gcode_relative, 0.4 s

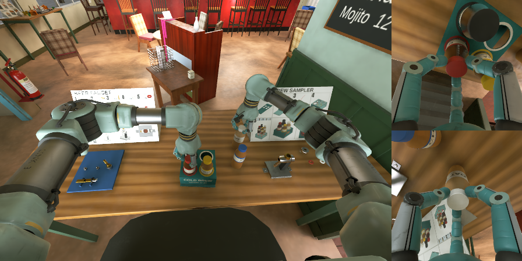R 605 -267 1001, -1 1 -100, 98 21 0, 30, tips 0 -21 146, 21 12 146, -20 12 146. L 445 1 1003, 1 0 -100, 78 -63 1, 34, tips 0 25 146, 22 -13 147, -20 -13 146. Base. Camera 108 -6 1536, 68 -4 -73, -6 -100 0

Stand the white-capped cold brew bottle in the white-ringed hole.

T1 G91 G1 X-17.8 Y32.9 Z42.1 A0.1 B0.1 C7.1 S14.3
T1 M100 (thumb) 0.0 4.8 -2.4
T1 M100 (index) -5.5 -2.3 -4.4
T1 M100 (middle) 6.0 -3.2 -4.2
T2 G91 G1 X-1.3 Y34.0 Z26.3 A0.1 B0.0 C3.0 S51.7
T2 M100 (thumb) 0.0 9.4 0.3
T2 M100 (index) 7.1 -4.3 0.2
T2 M100 (middle) -7.8 -4.2 0.1
